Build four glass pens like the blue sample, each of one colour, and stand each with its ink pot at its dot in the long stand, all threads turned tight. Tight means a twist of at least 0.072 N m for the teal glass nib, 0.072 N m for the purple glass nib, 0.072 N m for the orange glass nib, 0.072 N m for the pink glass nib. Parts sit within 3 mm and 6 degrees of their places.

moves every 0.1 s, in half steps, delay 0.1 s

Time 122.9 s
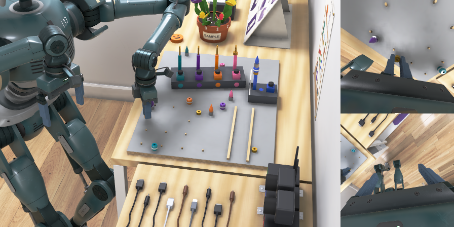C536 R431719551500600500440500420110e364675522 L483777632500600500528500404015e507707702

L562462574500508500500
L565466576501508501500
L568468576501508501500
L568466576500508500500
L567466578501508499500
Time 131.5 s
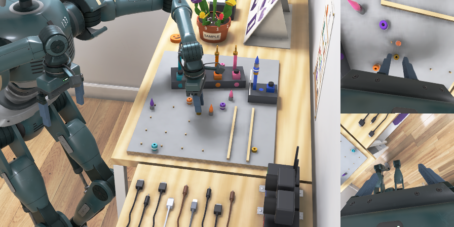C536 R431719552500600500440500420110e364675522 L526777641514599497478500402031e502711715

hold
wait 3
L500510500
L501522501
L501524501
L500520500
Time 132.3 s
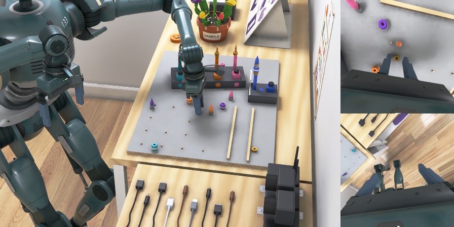C536 R431719551500600500440500420110e364675522 L526780641514599497478500402031e502712715

L500512500
hold
hold
L500500500500500500469
hold
hold
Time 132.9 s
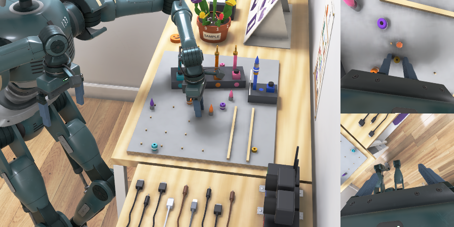C536 R431719551500600500440500420110e364675522 L526782641514599497478500402030e502713715

hold
hold
hold
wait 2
L500486500
L499468504
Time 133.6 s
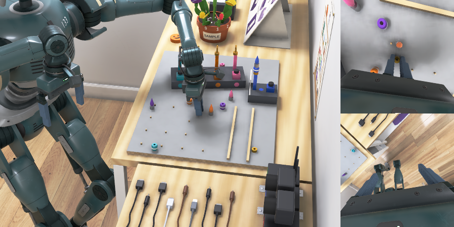C536 R431719552500600500440500420110e364675522 L526782641514599497478500402015e502713715

L499452527
L500444552
L499442574
L498444586
L496446591
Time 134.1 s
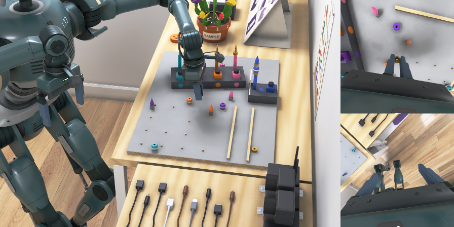C536 R431719551500600500440500420110e364675522 L526768653515599497478500402015e494708729

L499446588
L499446588
L498446589
L498446589
L498448589
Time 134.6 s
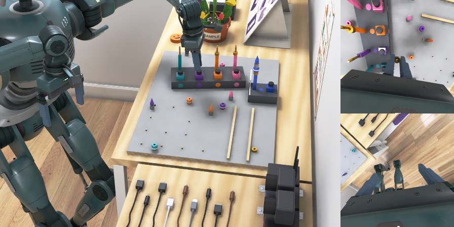C536 R431719552500600500440500420110e364675522 L525754678515599496478500403015e478707746

L501454589
Re499500499 L499464585e451512531
L499482562
L499502538
L500514517501500501500
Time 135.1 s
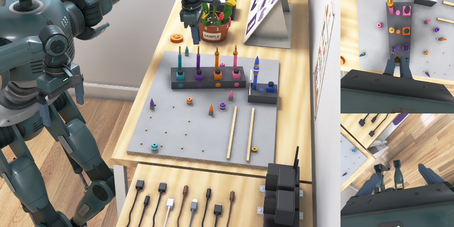C536 R431719552500600500440500420110e364675522 L525744697515599496478500403015e467709753

L500514506
hold
hold
hold
hold
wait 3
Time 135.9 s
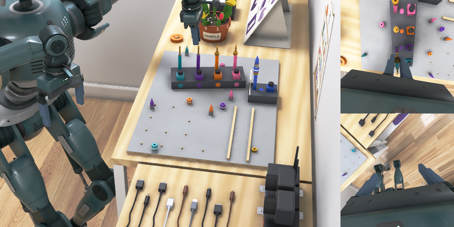C536 R431719552500600500440500420110e364675522 L525747700514599497478500403015e466709754

L506500500
L511500500
L513502498
L510504498
L506504500
L503508500
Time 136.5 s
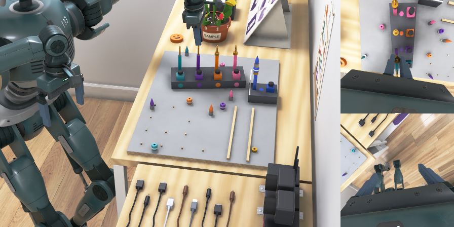C536 R431719551500600500440500420110e364675522 L527747699514599497478500402015e467709753

L500520500
L500530500
L500522500
hold
hold
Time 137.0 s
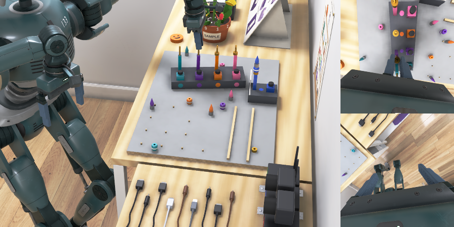C536 R431719551500600500440500420110e364675522 L528751699514599497478500403015e467709753

hold
L499508501502500510500
L499508501502500516500
L501508501492500506500
L501508501484500493500
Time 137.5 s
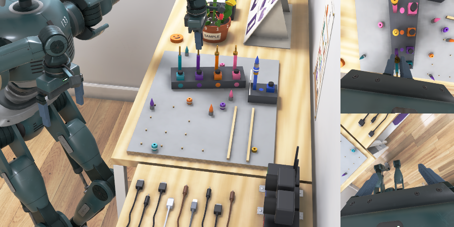C536 R431719551500600500440500420110e364675522 L528751699509599495478498403015e468708753

L499508501493500482500
L497508500508500480500
L499508499518500493500
L500508500520498508500
L503500500506498511500
